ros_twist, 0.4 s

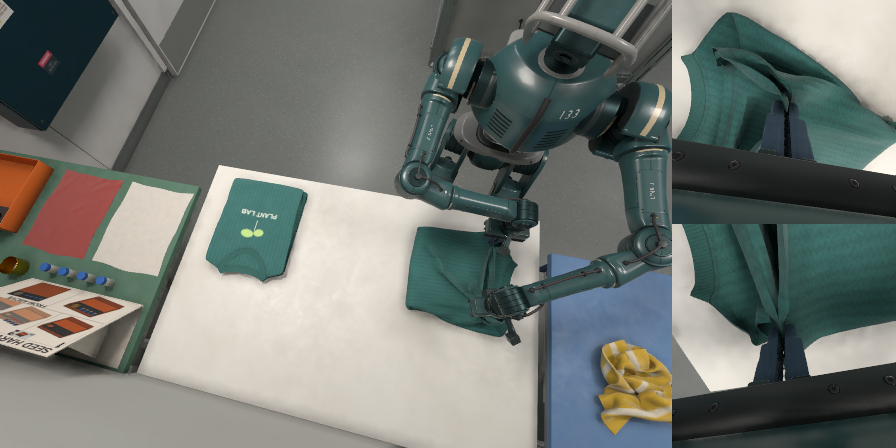R 316 78 872, 0 1 -100, 21 -98 0, 5. L 549 92 885, 0 0 -100, 43 -90 0, 3. Base. Camera 784 -199 1886, -30 -19 -93, -40 92 -6

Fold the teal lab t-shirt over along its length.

right_twist: {linear: {x: 0.004, y: -0.044, z: 0.089}, angular: {x: -0.09, y: -0.02, z: 0.00}}
right_gripper: {position: 0.004}
left_twist: {linear: {x: 0.008, y: -0.034, z: 0.080}, angular: {x: -0.08, y: -0.07, z: -0.09}}
left_gripper: {position: 0.000}
cmd_vel: {linear: {x: 0.000, y: 0.000}, angular: {z: 0.000}}
